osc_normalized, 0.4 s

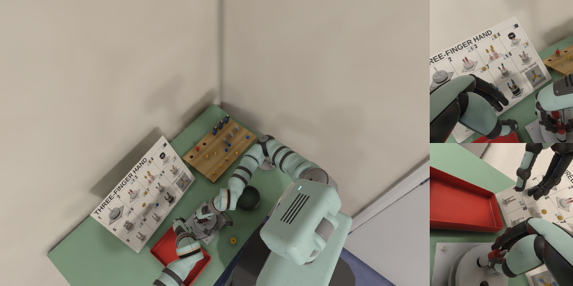R 377 -13 901, -1 2 -100, 80 61 0, 9, tips 12 29 104, 20 50 105, 5 50 105. L 407 57 982, 2 -41 -91, -99 12 -8, 24, tips 13 -21 104, 18 -58 105, 4 -58 105. Base. Camera 130 259 2086, 30 -44 -85, -84 -54 -1

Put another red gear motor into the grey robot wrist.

[-0.003, -0.002, -0.031, 0.000, 0.000, 0.000, 1.00, 0.000, 0.000, 0.000, 0.000, 0.000, 0.000, 0.000, 0.000, 0.000, 0.000, 0.000, 0.000, 0.000, 0.000, 0.000, 0.40, 0.000, 0.000, 0.000, 0.000, 0.000, 0.000, 0.000, 0.000, 0.000, 0.000, 0.000, 0.000]
